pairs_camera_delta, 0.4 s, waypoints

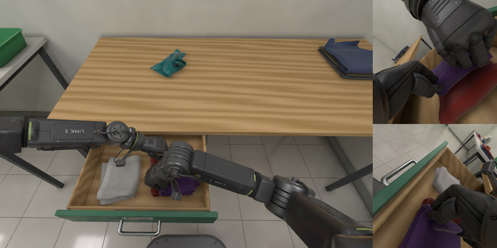R -85 210 572, 17 61 77, -98 5 18, 4, tips 12 27 105, 18 43 106, 3 43 106, -10 37 102, -23 40 92. L -85 126 638, 21 59 78, -98 18 12, 2, tips 17 -33 104, 19 -48 107, 5 -45 107, -11 -38 102, -23 -40 92. Base. Head 0 52. Camera 1321, 0 -61 -79

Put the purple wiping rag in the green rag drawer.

R: position x=-1 y=+0 z=+0 rotation rx=+0.0 ry=+0.1 rz=+0.0 grip=+32 thumb thumb_x=+1 thumb_y=-14 thumb_z=-2 index index_x=-1 index_y=+23 index_z=-1 middle middle_x=+0 middle_y=+20 middle_z=-1 ring ring_x=+0 ring_y=+25 ring_z=+0 little little_x=-1 little_y=+22 little_z=+0 | L: position x=-1 y=+0 z=+0 rotation rx=+0.0 ry=+0.0 rz=-0.1 grip=+35 thumb thumb_x=-5 thumb_y=+20 thumb_z=+1 index index_x=-2 index_y=-17 index_z=-2 middle middle_x=-2 middle_y=-19 middle_z=-2 ring ring_x=+0 ring_y=-25 ring_z=+0 little little_x=+0 little_y=-25 little_z=+0 | base forward=+0 left=+0 turn_left=+0.0 | head pan=+0.1 tilt=+0.0
